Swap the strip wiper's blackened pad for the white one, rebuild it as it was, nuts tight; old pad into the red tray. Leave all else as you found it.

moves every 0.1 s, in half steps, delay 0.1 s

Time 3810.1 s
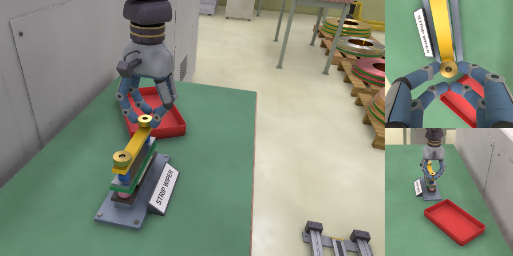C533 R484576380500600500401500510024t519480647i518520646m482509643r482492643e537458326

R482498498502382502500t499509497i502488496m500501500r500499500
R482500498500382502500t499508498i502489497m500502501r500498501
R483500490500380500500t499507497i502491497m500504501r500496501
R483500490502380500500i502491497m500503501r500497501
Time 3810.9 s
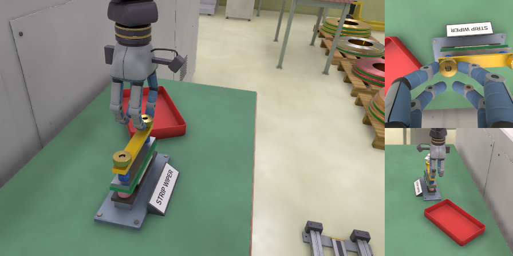C533 R479576376500600500488500401025t519479647i518520646m482512644r482488644e535458324

R500500482500394500500i502483494
R504500485500414500500t500513496i502484495m500497499r500503499
R503500492500444500500t499512496i502485495m500500501r500500501
R504500496500474500500t500511497i503487496m500501501r500499501
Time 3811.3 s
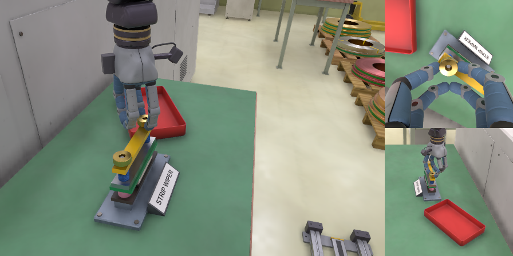C533 R479576373500600500555500417024t519480647i518520646m482507642r482493642e536457322

Rt499510497i503489497m500503501r500498501
Rt499508498i503491498m500504501r500496501
Rt499507498i503493499m500506502r500494502
R500500500500502500500t500504499i501497499m500502501r500498501
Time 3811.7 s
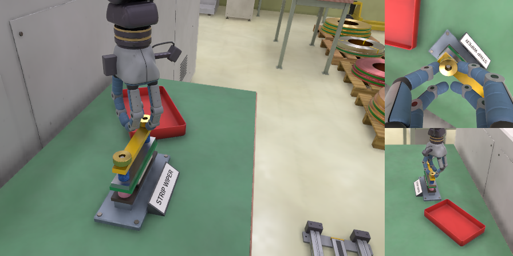C533 R480576373500600500558500418025t518479647i518520647m482511644r482490644e536457322

R498500500500508500500t501500500i500500499m500497499r500503499
R498500502500520500500m500497499r500503499
R496500504500536500500t500499500i500501500
R497500508500560500500m500501500r500499500
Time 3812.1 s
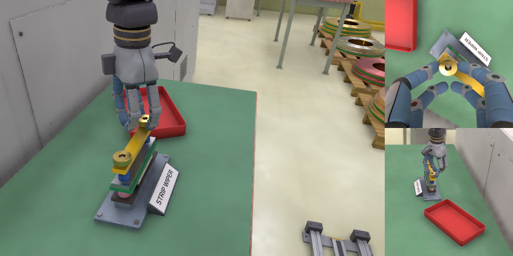C533 R479576374500600500546500411027t519478648i518521646m482510643r482491643e536457322

R497502512498588500500t500499500i500501500
R500500516498606500500t500496499i500504500m500506500r500494500
R500500518500614500500t500492499i500508500m500513502r500485502
R504500518500616500500i500507500m500514502r500484502
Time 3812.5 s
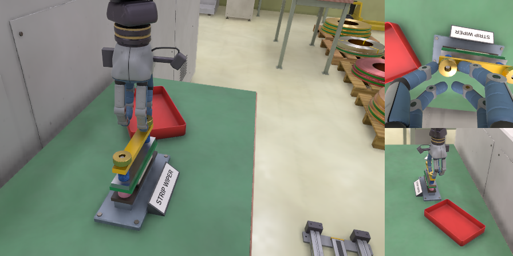C533 R479576377500600500480500402035t519474647i518525647m482515644r482486644e535458324

R508502515500616500500t500498500i500503500m500512503r500487503
R512500513498614500500
R513500511498614500500m500504501r500496501
R515500510498616500500
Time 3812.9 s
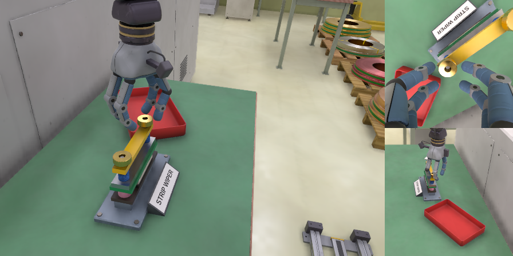C533 R481576379500600500415500447041t519471647i518528647m482526647r482473647e536458326

R517500506500616500500
R518500502500616498500m500501500
R518500498498616498500
R516500496498616500500
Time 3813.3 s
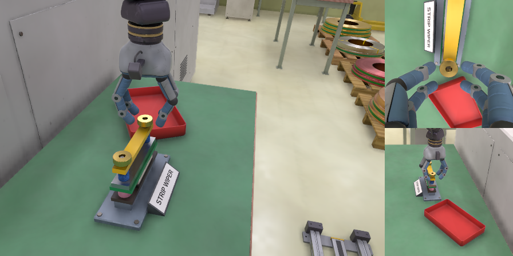C533 R484576380500600500403500525040t519472647i518528647m482528647r482472647e538457325

R515500492500616500500
R513500488500614500500
R508500485500614500500
R507500487498592500500
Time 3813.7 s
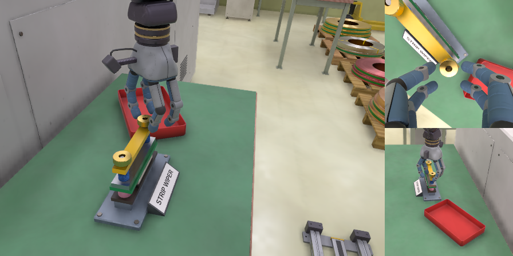C533 R487576378500600500451500587040t519472647i518528647m482528647r482472647e540456324

R503502494498548500500
R502500500500514500500
hold
hold
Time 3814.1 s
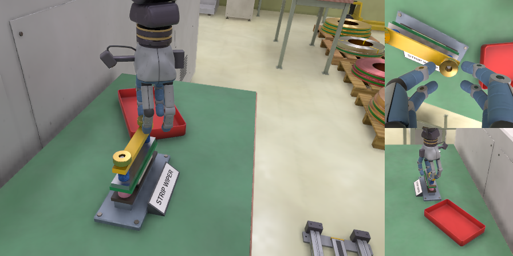C533 R488576377500600500471500596040t519472647i518528647m482528647r482472647e540456323

hold
Rt500504500i500496500m500497500r500503500
Rt500506500i500495500m500495500r500505500
Ri500495500
Rt500506500i500495500m500495500r500505500
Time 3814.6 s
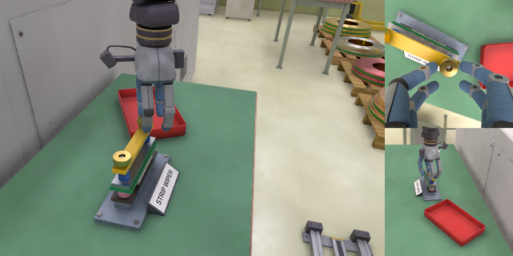C533 R488576377500600500471500596031t519477647i518524647m482524647r482476647e540456323

Rt500505500i500495500m500495500r500505500
Ri500495500m500495500r500505500
Rt500504498i500494498m500495498r500505498
Rt500508496i500488495m500491496r500509496
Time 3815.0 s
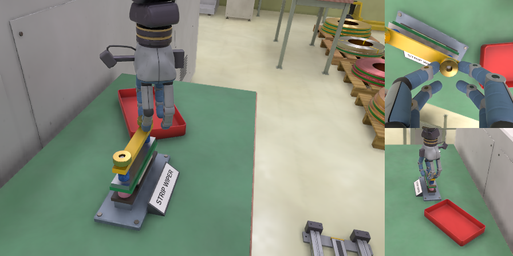C533 R488576377500600500471500596026t519479647i518522647m482519646r482481646e540455323

Rt500512495i500483493m500487494r500513494
Rm500489496r500511496
R500500500500496500500t500512496i500483494m500492498r500508498
R500498502500486500500
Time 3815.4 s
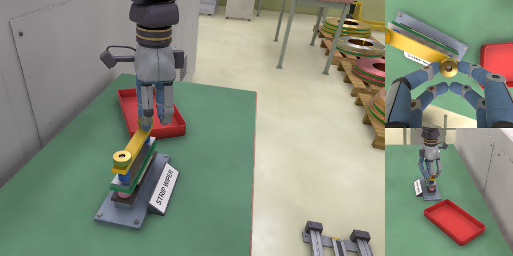C533 R488576377500600500470500595024t519480646i518521646m482507641r482493641e540456323

R498498504500468500500m500498500r500502500
R497500506500448500500
R493500509500428500500
R491498511500412500500
